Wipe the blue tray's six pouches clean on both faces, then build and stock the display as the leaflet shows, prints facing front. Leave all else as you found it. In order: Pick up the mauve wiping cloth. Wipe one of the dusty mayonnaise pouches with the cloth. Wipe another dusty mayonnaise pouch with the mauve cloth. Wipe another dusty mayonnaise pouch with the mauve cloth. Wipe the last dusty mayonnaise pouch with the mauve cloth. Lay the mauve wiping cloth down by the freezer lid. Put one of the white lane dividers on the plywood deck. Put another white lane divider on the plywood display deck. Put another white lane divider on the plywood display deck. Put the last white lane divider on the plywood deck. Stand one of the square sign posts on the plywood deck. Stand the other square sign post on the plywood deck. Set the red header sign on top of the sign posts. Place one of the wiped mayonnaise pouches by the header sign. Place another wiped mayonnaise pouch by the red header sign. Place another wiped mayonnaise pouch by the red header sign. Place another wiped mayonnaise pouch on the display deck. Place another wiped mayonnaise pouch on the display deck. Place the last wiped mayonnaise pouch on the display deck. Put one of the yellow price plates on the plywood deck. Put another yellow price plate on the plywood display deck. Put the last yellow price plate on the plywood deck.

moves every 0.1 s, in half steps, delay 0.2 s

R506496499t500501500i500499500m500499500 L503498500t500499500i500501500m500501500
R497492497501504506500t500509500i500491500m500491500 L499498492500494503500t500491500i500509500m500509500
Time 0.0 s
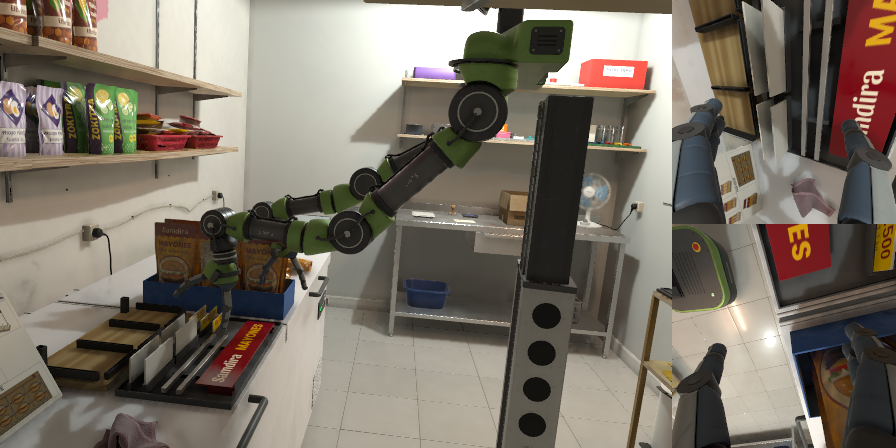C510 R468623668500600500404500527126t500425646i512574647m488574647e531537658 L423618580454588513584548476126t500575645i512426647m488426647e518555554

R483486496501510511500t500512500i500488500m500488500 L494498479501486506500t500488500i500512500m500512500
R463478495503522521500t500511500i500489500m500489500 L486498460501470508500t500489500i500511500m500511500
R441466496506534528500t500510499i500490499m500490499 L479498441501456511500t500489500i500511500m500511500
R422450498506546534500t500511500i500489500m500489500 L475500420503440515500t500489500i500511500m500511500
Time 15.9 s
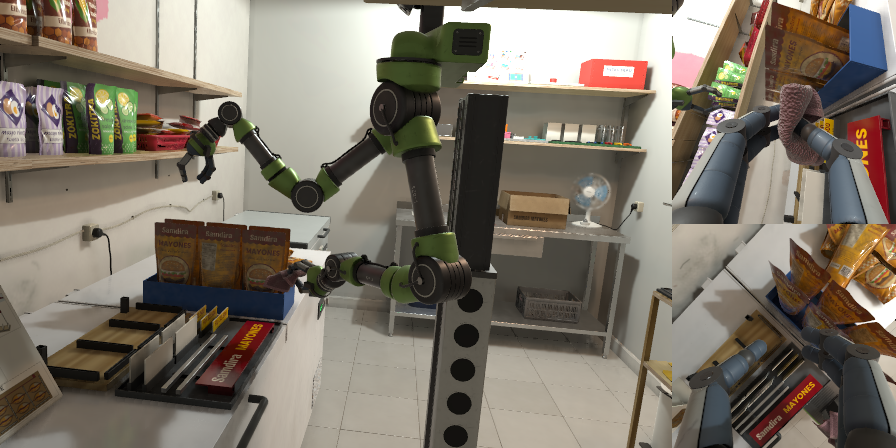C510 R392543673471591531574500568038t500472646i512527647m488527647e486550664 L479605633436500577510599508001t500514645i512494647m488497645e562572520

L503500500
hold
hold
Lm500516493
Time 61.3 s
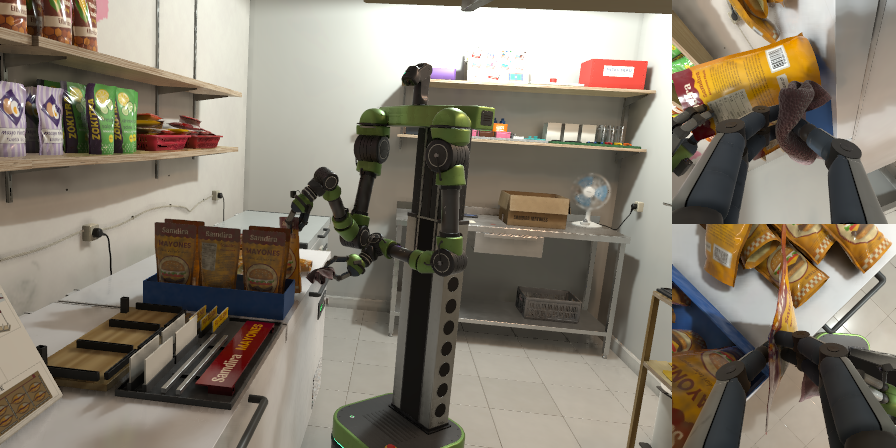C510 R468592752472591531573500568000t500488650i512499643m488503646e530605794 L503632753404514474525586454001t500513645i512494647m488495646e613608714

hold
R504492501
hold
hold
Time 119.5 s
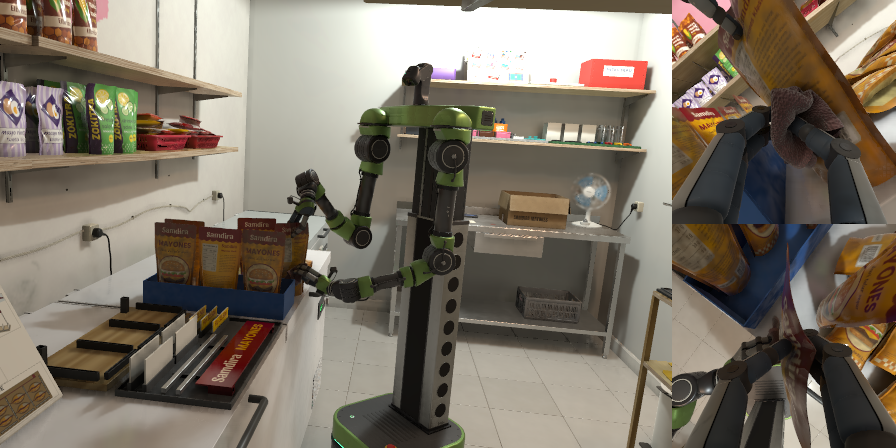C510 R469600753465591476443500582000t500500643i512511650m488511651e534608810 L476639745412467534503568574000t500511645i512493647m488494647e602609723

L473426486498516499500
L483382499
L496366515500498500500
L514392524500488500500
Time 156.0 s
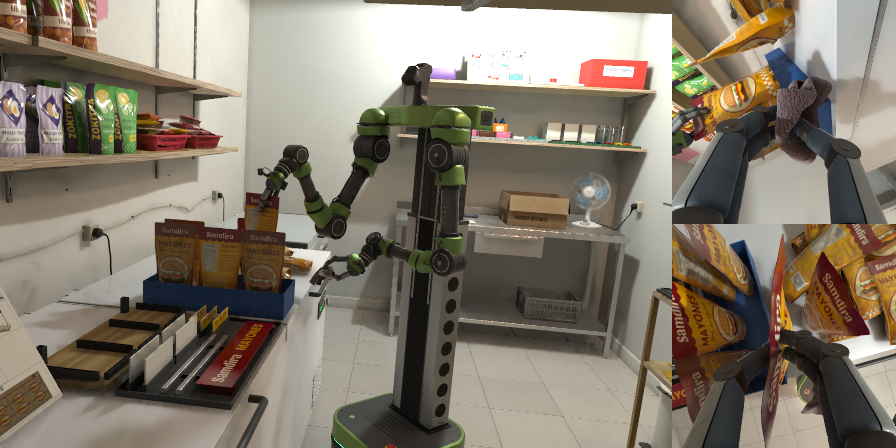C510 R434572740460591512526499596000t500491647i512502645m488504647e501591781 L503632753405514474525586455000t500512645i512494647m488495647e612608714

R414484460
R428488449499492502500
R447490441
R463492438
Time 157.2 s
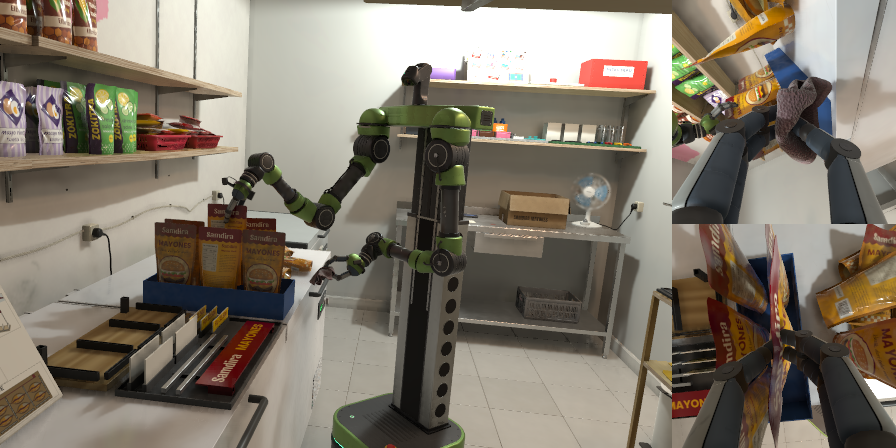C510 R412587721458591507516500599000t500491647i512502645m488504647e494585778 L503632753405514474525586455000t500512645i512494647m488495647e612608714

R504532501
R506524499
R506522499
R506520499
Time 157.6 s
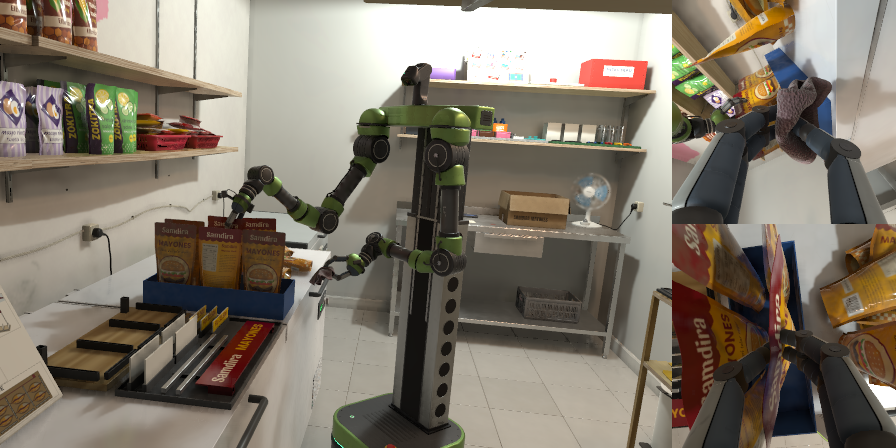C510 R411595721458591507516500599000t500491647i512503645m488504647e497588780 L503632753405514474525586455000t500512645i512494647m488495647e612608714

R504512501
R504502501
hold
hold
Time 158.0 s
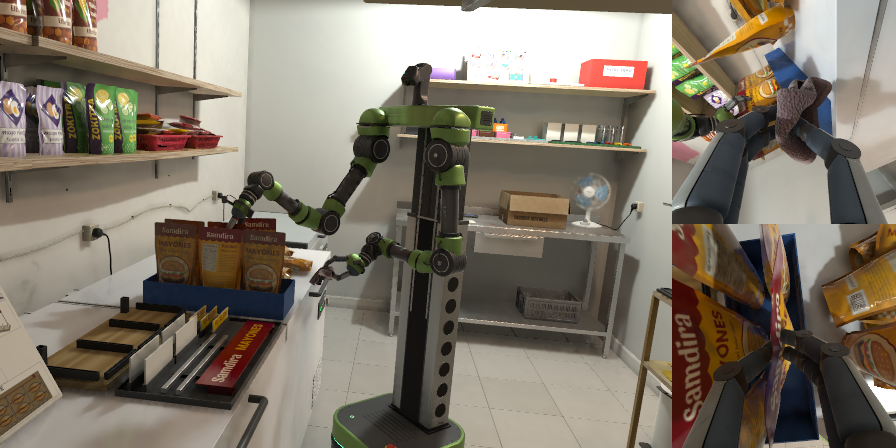C510 R411599721458591507516500599000t500491647i512503645m488504647e498590781 L503632753405514474525586455000t500512645i512494647m488495647e612608714

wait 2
R503498503
Rt500513492i500497497m500493495
Rt500495498i500513501m500511499
Rt500482499i500522501m500522499
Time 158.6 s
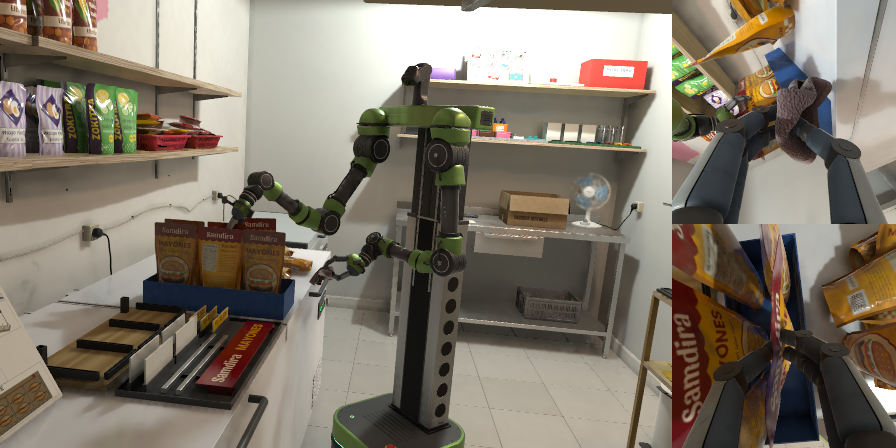C510 R411600721458591507515500599000t500491647i512502645m488504647e499590781 L503632753405514474525586455000t500512645i512494647m488495647e612608714

Rt500478500i500521502
Rt500480500i500520501m500520500
R503502500t500491500i500511500m500511500
Rm500506500
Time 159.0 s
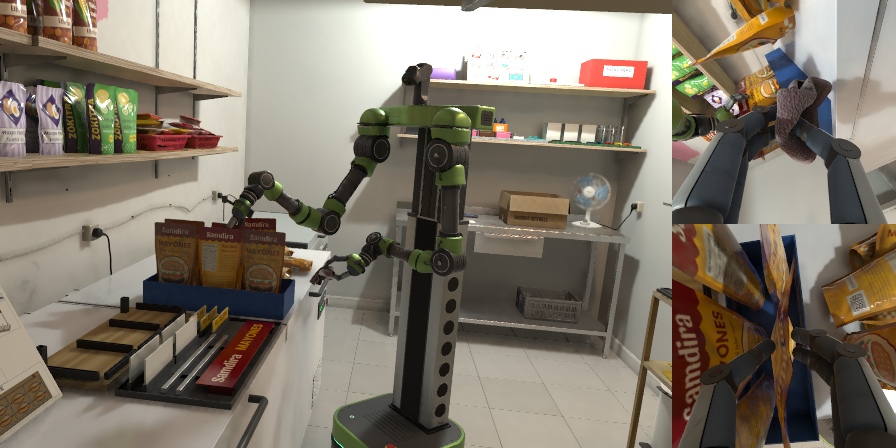C510 R412599721458590506516500599031t500474646i512522647m488522647e498590781 L503632753405514474525586455000t500512645i512494647m488495647e612608714

Rm500501500
hold
hold
hold
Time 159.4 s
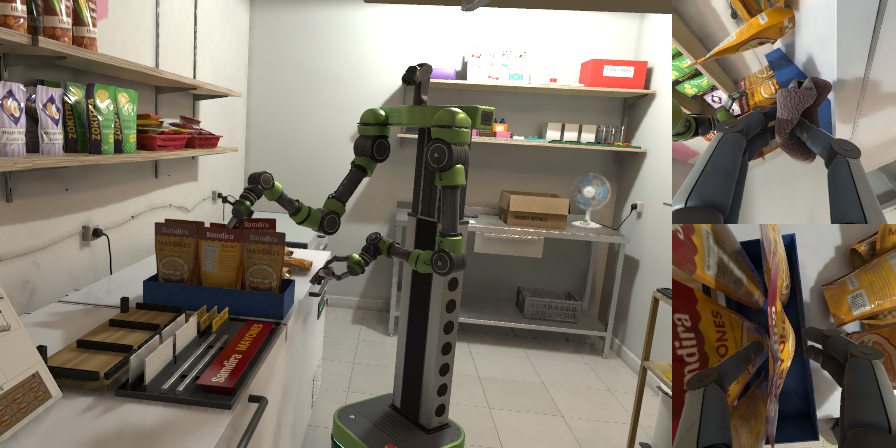C510 R412599721458591506516500599045t500468646i512530646m488530647e498590781 L503632753405514474525586455000t500512645i512494647m488495647e612608714

hold
hold
R507474501
R514446499
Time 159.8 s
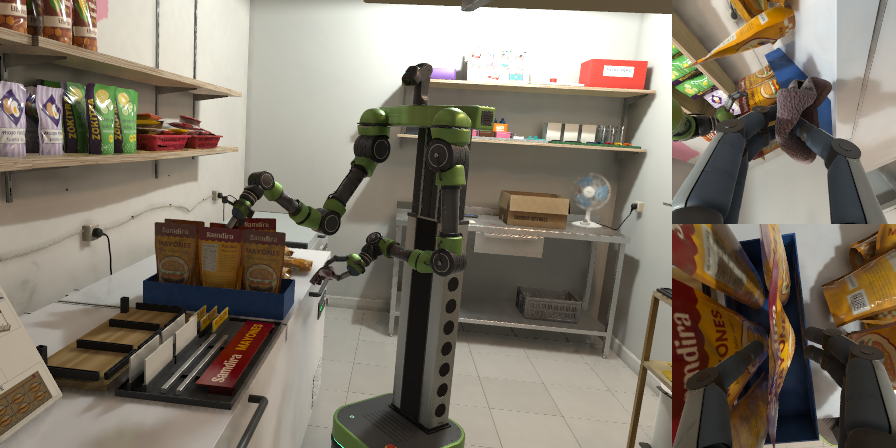C510 R412599721458591506515500599044t500469646i512530646m488530647e498590781 L503632753405514474525586455000t500512645i512494647m488495647e612608714

R520414498
R525396498
R529384496
R536386488t500503500i500497500m500497500
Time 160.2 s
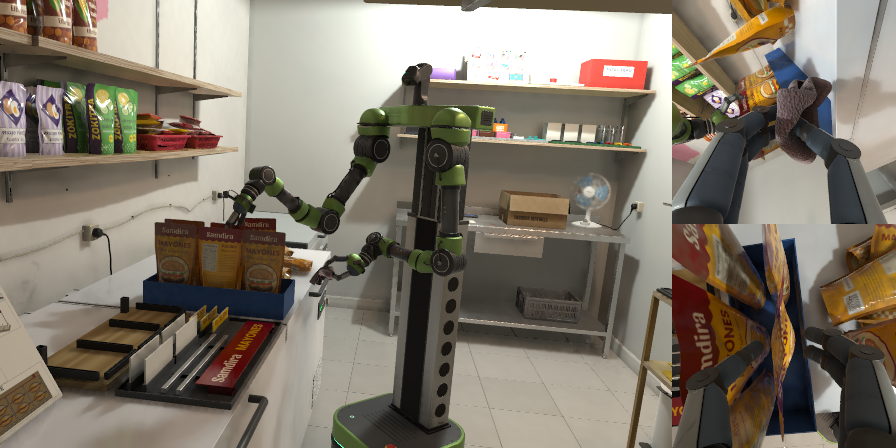C510 R414590721458591506515500599044t500469646i512530646m488530647e496587778 L503632753405514474525586455000t500512645i512494647m488495647e612608714

R555410471t500504499
R577440447500498500500t500503500
R594470430t500505499i500497500m500497500
R603490419500496500500t500509498i500494499m500493499
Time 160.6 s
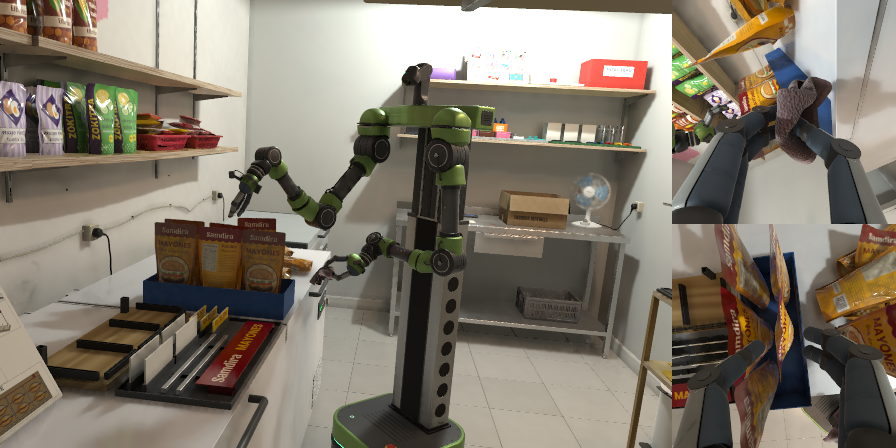C510 R420573718458590506515500599040t500471645i512528646m488528647e494582772 L503632753405514474525586455000t500512645i512494647m488495647e612608714

R606500416t500499500i500499500m500501500
R603504419500496500500t500497501m500502500
R587504432
R566502448
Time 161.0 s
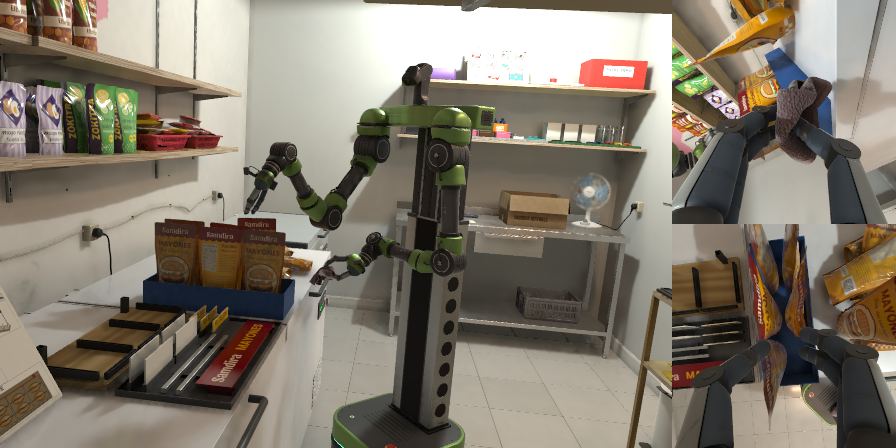C510 R437571704458590506514500599032t500476645i512525646m488525646e503582764 L503632753405514474525586455000t500512645i512494647m488495647e612608714

R541502469
hold
hold
hold
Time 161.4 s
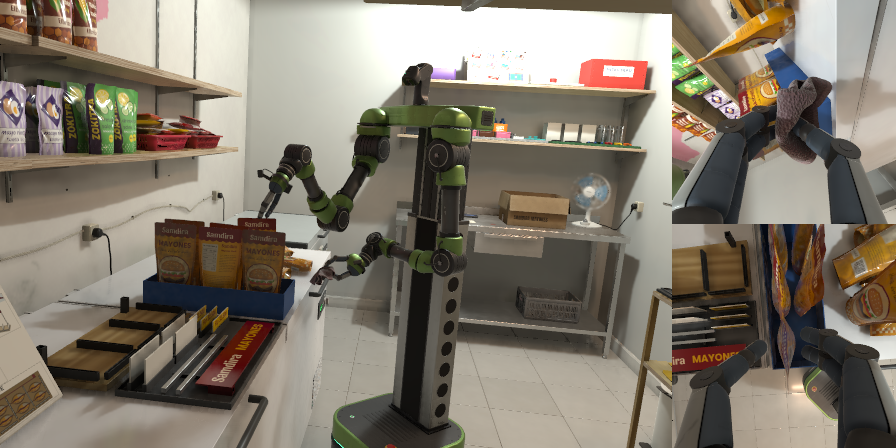C510 R447572696457590505513500599037t500472646i512526646m488527646e507582761 L503632753405514474525586455000t500512645i512494647m488495647e612608714

hold
R503520503
R503544503501498498500
R503572503
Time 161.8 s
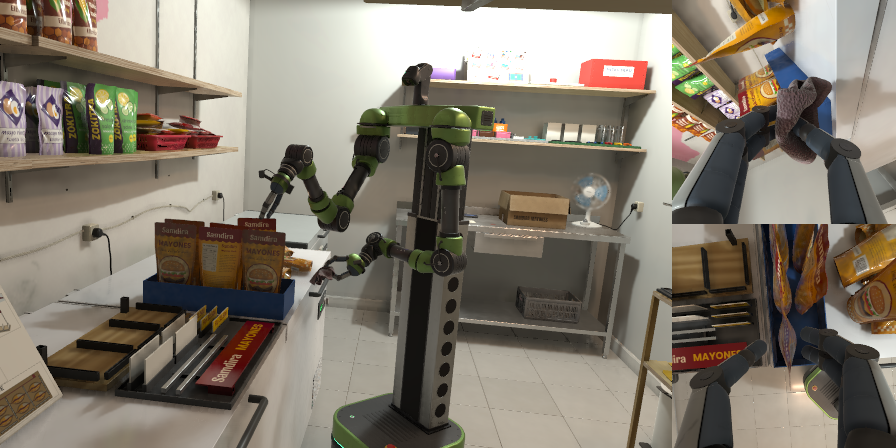C510 R447572696458590505513500599037t500472646i512526646m488527646e507583761 L503632753405514474525586455000t500512645i512494647m488495647e612608714

R503584503t500504500i500497500m500496500
R503586505500498500500t500503499i500498500m500498500
R505580504t500509498i500494499m500494499
R503570503t500502500i500499500m500499500
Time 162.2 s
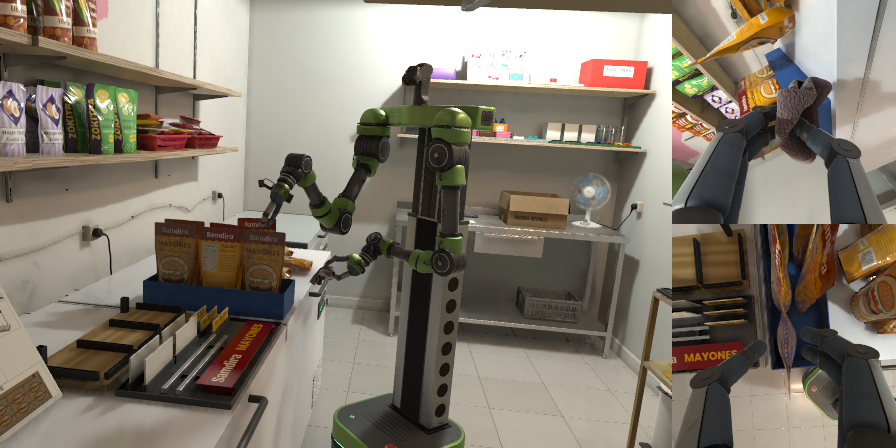C510 R448584696458591505512499599034t500474646i512525646m488526646e511588766 L503632753405514474525586455000t500512645i512494647m488495647e612608714

R503562503t500506499i500496499m500495499
R503554503t500497501i500501501m500500501
R502544501
R502530501
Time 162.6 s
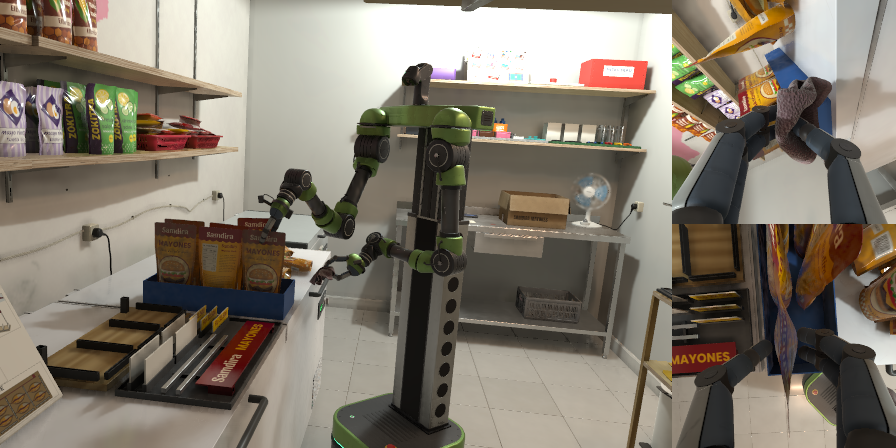C510 R448596696458591505511500599025t500479645i512522646m488522646e514592771 L503632753405514474525586455000t500512645i512494647m488495647e612608714

hold
hold
Rt500504500i500495500m500495500
Rt500505500m500494500
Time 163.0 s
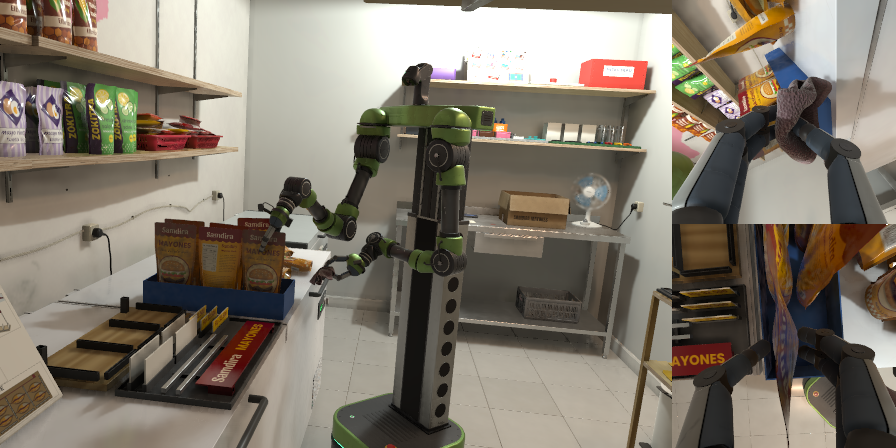C510 R448601696458591505511500599030t500476645i512523647m488523647e515593773 L503632753405514474525586455000t500512645i512494647m488495647e612608714

Rt500505500i500495500m500494500
Rt500505500i500494500m500494500
Rt500505500i500495500m500494500
Rt500505500i500494500m500494500
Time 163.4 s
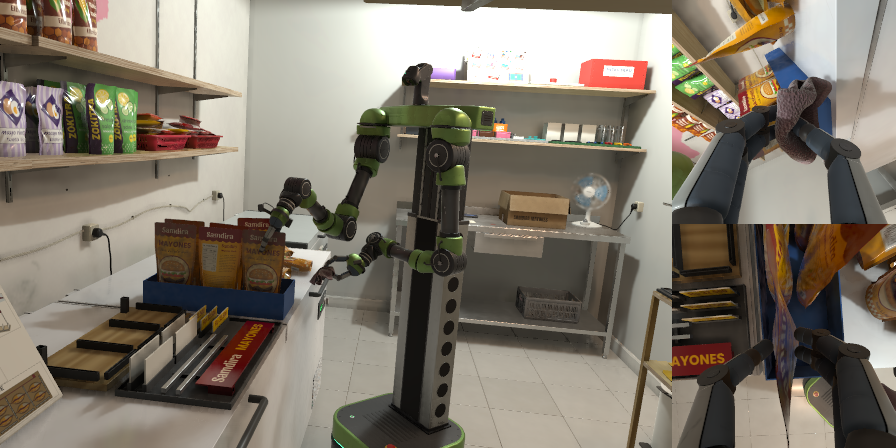C510 R448601696458591505511500599020t500481645i512518647m488517647e515593773 L503632753405514474525586455000t500512645i512494647m488495647e612608714

Rt500505500i500494500m500494500
Rt500505500i500494500m500494500
Rt500505500i500494500m500493500
Rt500506500i500494500m500493499
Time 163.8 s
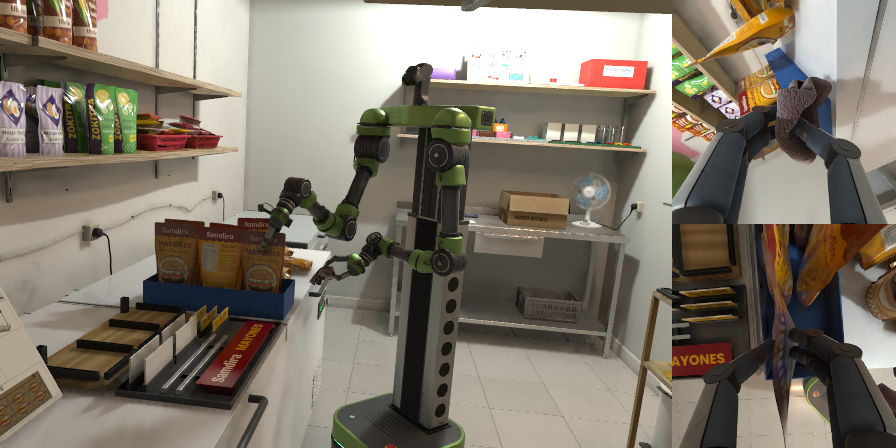C510 R448601696458591505511500599009t500486646i512512647m488511647e515593773 L503632753405514474525586455000t500512645i512494647m488495647e612608714

Rt500506500i500493500m500492499
Rt500507499i500493499m500492499
Rt500507499i500492499
Rt500507497i500494497m500494497
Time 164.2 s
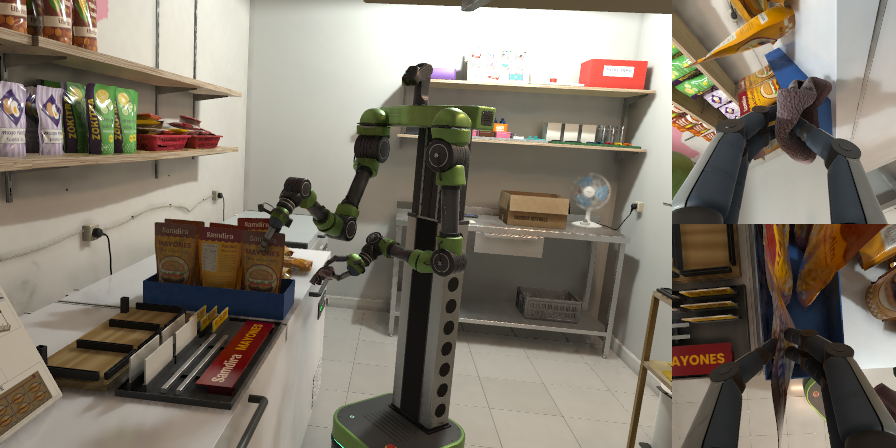C510 R448601696458591505511500599000t500490647i512507648m488507648e515593773 L503632753405514474525586455000t500512645i512494647m488495647e612608714

Rt500513494i500489495m500489495
Rt500520490i500484492m500484492
Rt500520489i500483492m500482491
hold
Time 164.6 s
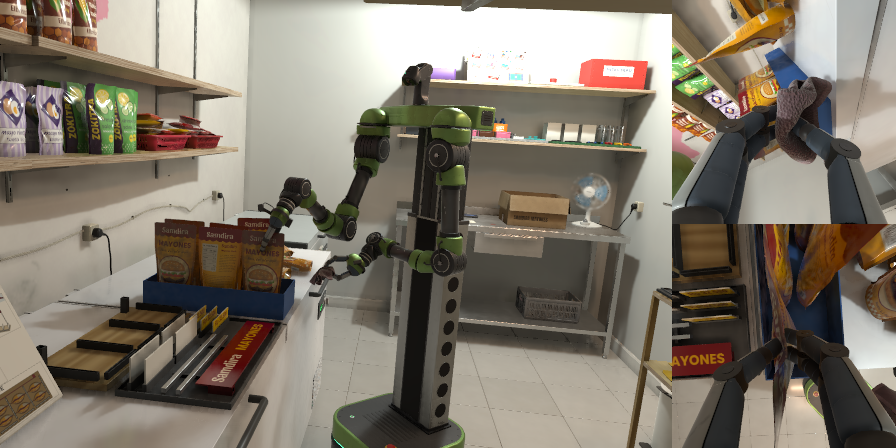C510 R448601696458591505511500599000t500492646i512505648m488505648e515593773 L503632753405514474525586455000t500512645i512494647m488495647e612608714

hold
Rt500521489m500483492
Ri500486493
L502500501502502501500
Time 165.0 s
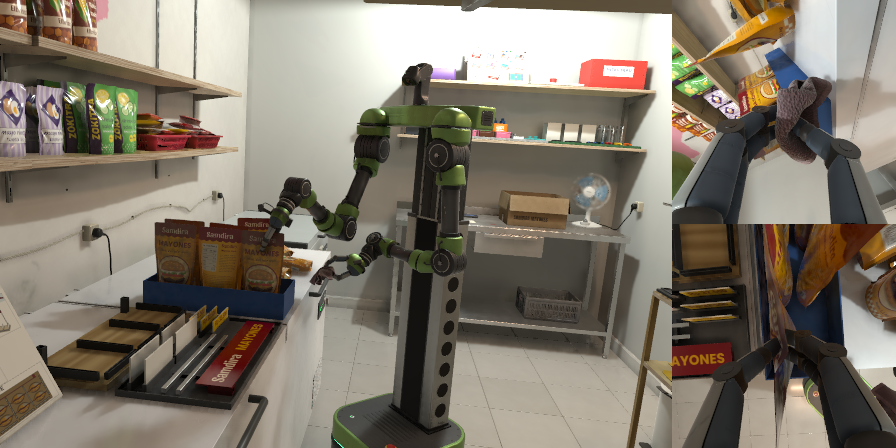C510 R448601696458591505511500599000t500490647i512502647m488505647e515593773 L503632753405514474525586455000t500512645i512494647m488495647e612608714

R502496501 L501500498509506502500
R502486504 L502500494517512504500
R504466508 L500502490528518507500
R506444515 L502502488536522509500
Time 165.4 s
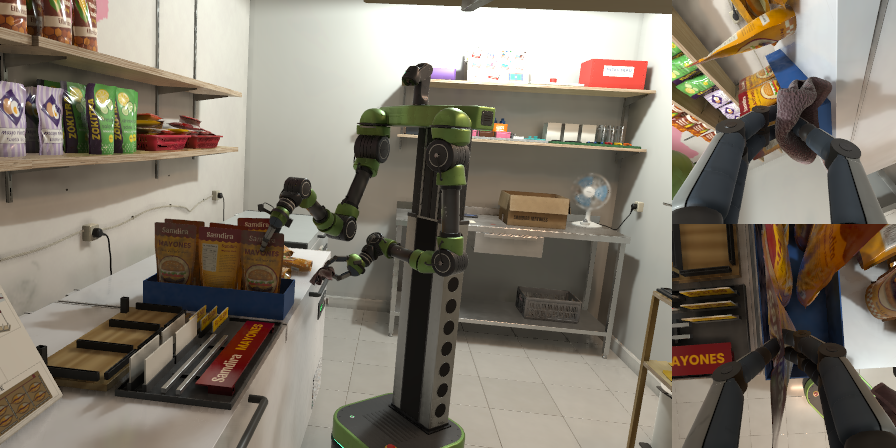C510 R448600696458591505511500599000t500490647i512502646m488505647e515593772 L503632753404514477523588458000t500512645i512494647m488495647e614608713

R508426528 L503502487539524512500
R511414540 L505500488541524510500
R517404558 L505500488541524510500
R521404575 L503500490542524512500
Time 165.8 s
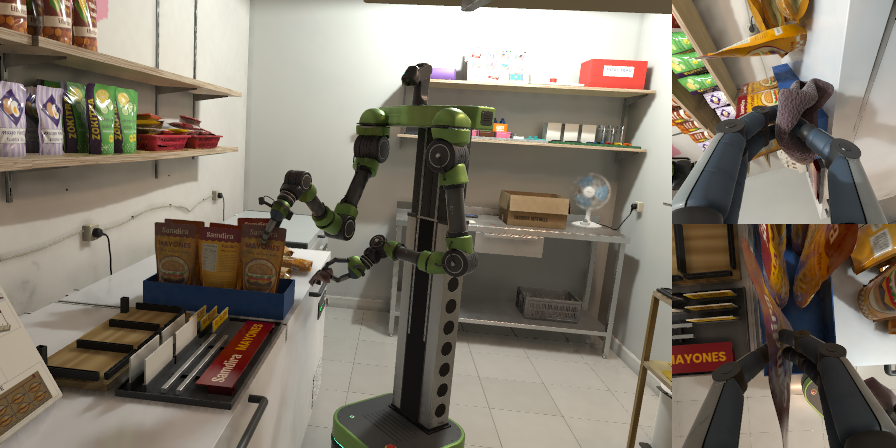C510 R449591699459591505511499599000t500490647i512502646m488505647e513592771 L503633751401512493514596476000t500512645i512494647m488495647e624605707

R523404589 L503502490542524512500
R525412601500500500500 L502502488542524512500
R525426611 L498502483542524512500
R530442618 L494502479544522510500
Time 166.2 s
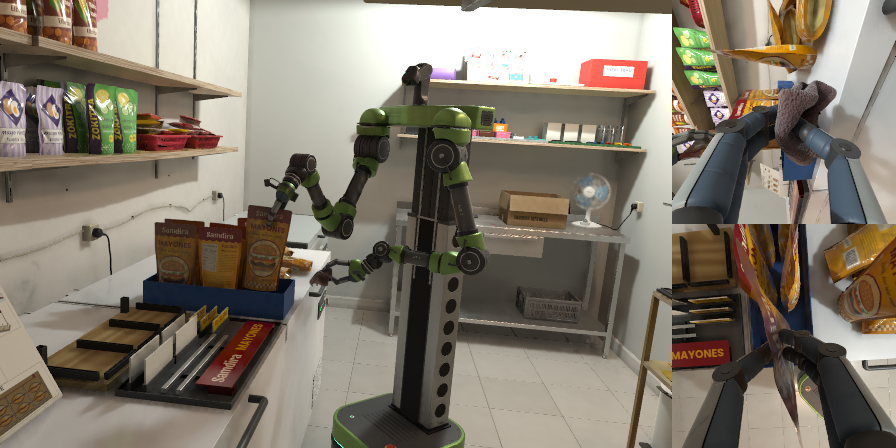C510 R452577713458591505511500599000t500489647i512502647m488505647e511592772 L503633749401507509507600498000t500512645i512494647m488495647e635602708

R534464619 L489502473544518510500
R540484616500498500500 L484502469545516508500
R543506608500490500500 L482502465546516507500
R545530599500478500500 L478500464547516505500
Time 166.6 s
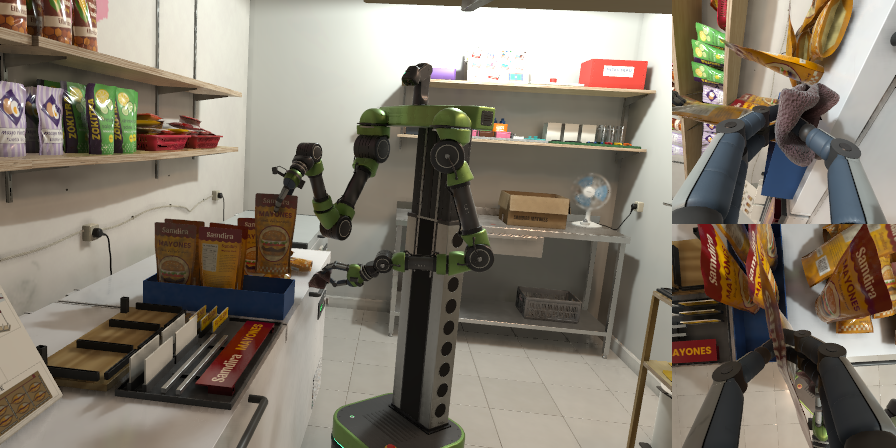C510 R457570732458591504511500599000t500489647i512503647m488505647e510595778 L501634745402499521503597523000t500511645i512494647m488494647e639602718

R545566587501468498500 L478500464549518507500
R544592572501460498500 L478500464549518507500
R540602559501456498500 L479500462549516507500
R534590544500452500500 L479500462545514506500
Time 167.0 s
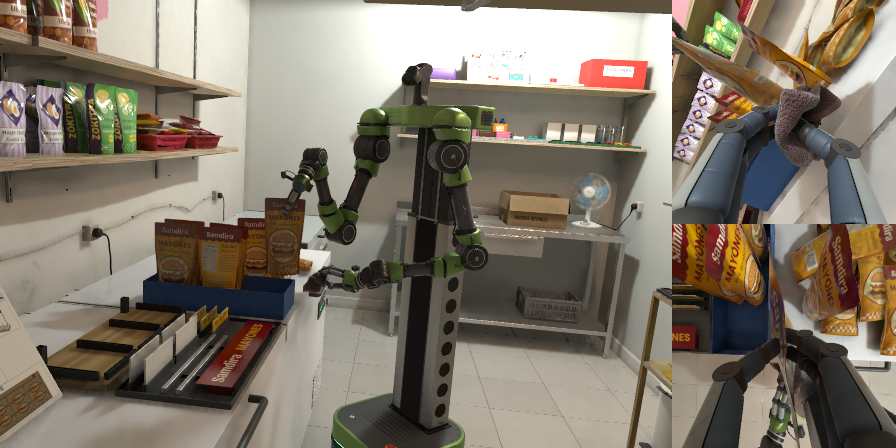C510 R463580747458591498495500600000t500491646i512505648m488507649e519603794 L497635739405490528505588548000t500511645i512494647m488494647e633604727

R527568530499450502500i500483491 L484500469537512505500
R519544518497450500500 L488500477529510503500
R512520510498452499500
R506504505500456500500t500517492 L498498493
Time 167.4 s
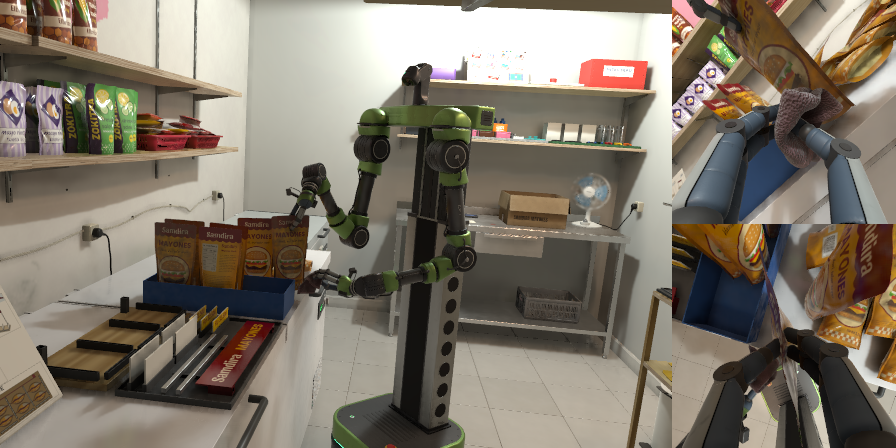C510 R468594752460591486467500594000t500494645i512508650m488509650e532608808 L494635733407480532507575566000t500511645i512494647m488494647e623606729

R505496504500460500500 L501498498
R503496503500468500500
R503502503500480500500i500478489
R503510503
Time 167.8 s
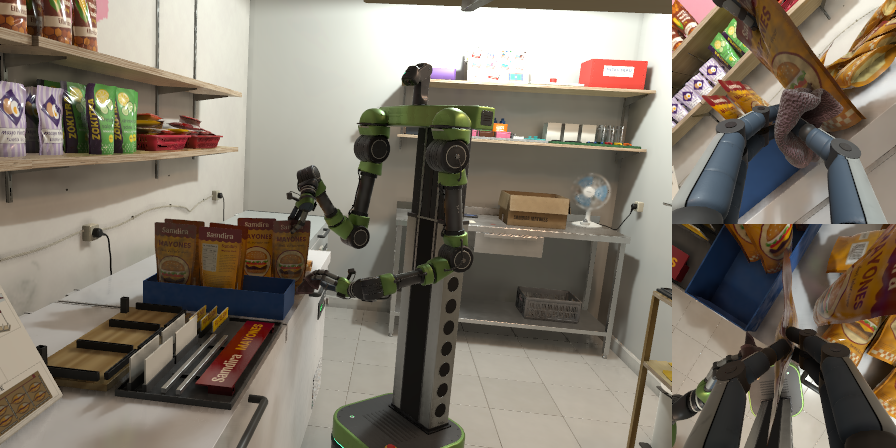C510 R468596753465591477446500584000t500498643i512510651m488508650e531608808 L494635732408479532508573568000t500511645i512494647m488494647e622607729

R504516501
R504516501
R504510501
hold
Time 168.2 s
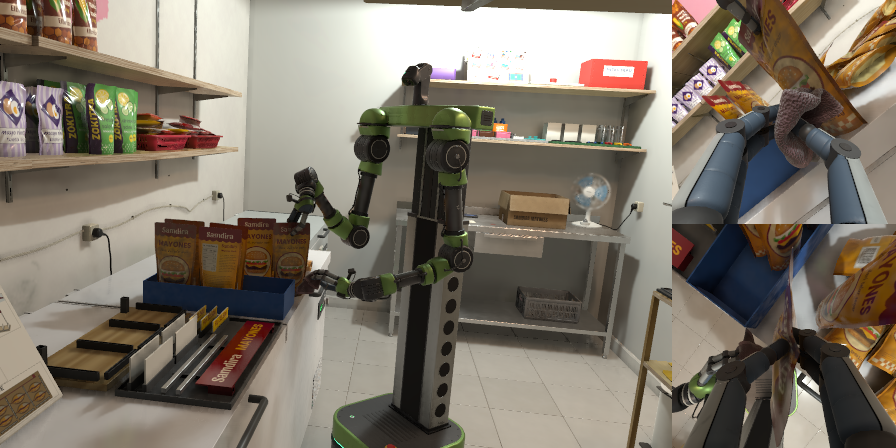C510 R468598753466591476442500582000t500497644i512509650m488509650e532608809 L494635733408479532507573568000t500511645i512494647m488494647e622607729

hold
hold
R502502501
hold
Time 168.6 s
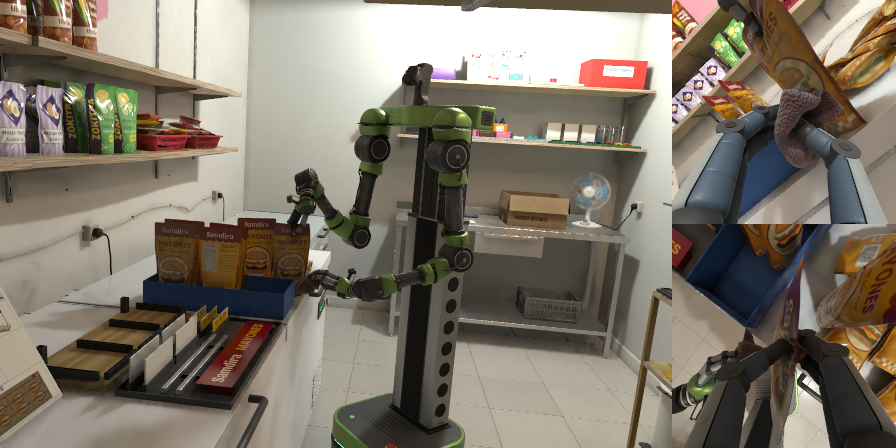C510 R468599753466591476442500582000t500499642i512510650m488510650e532608809 L494635733408479532507573568000t500511645i512494647m488494647e622607729

hold
Rt500511495
hold
hold
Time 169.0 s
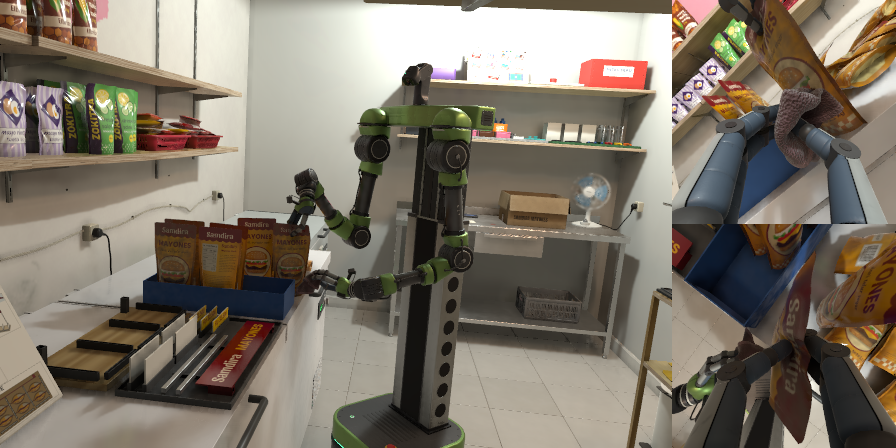C510 R468599753466591476442500582000t500500642i512510651m488510650e532608809 L494635733408479532507573568000t500511645i512494647m488494647e622607729

R502494501 L484508507505502504500
R502488501t500507498 L464518515506506508500
R502488501m500476488 L443530523510510513500
L427538528511512515500
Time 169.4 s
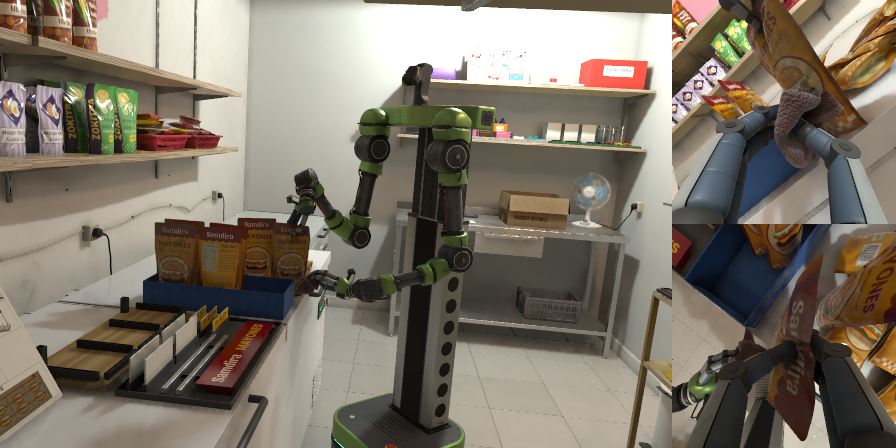C510 R469599753466591476442500582000t500504639i512512651m488511651e532608809 L491636733408477533507572569000t500511645i512494647m488494647e619607727

L426530530510512513500
L433518531508510509500
L446504531503510505500
Rm500477489 L457490527502510501500
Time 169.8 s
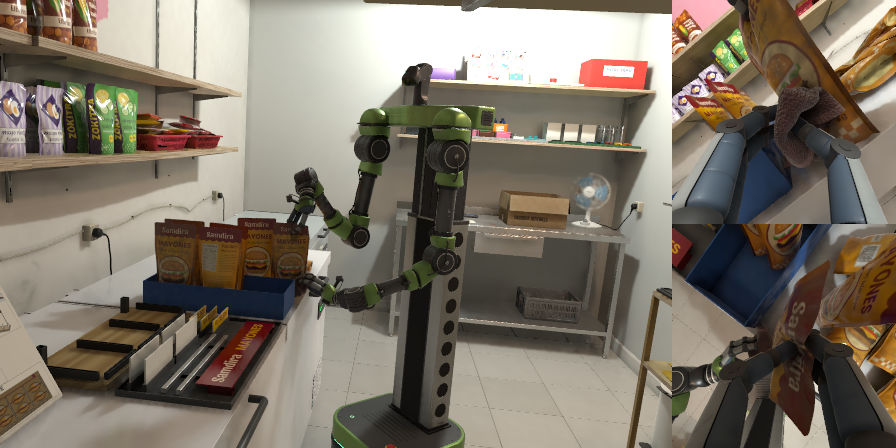C510 R468598753466591476442500582000t500503640i512511651m488511650e532608809 L479641738413468537506568573000t500511645i512493647m488494647e603609722

R504496501i500477486m500476493 L463458519500510500500
Rm500477491 L467424512500512500500
L476388514500506500500
L492372519500498500500
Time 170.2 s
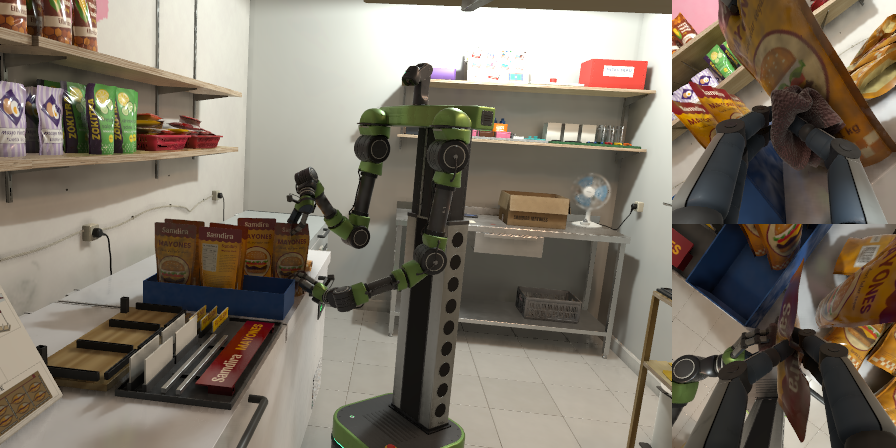C510 R468598753466591476442500582000t500501642i512510651m488511649e532608809 L473637742415467542510568573000t500511645i512493647m488494647e596608721

Rt500511494 L511396527500488500500
L527438530500482500500
L534508525502480501500
L533568517502484501500
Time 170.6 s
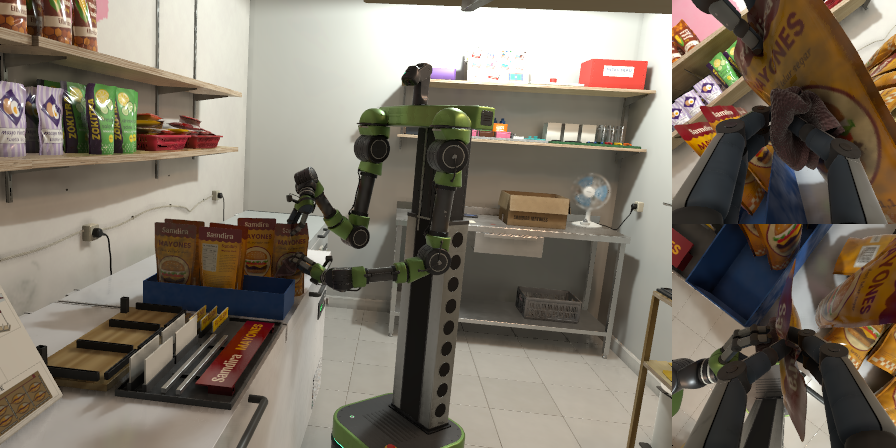C510 R468598753466591476442500582000t500499643i512509651m488511649e531608809 L472620745413468539507568573000t500511645i512493647m488494647e603609723

L520614504
L506632492500502500500
L488606483500512500500
L477560478500518500500
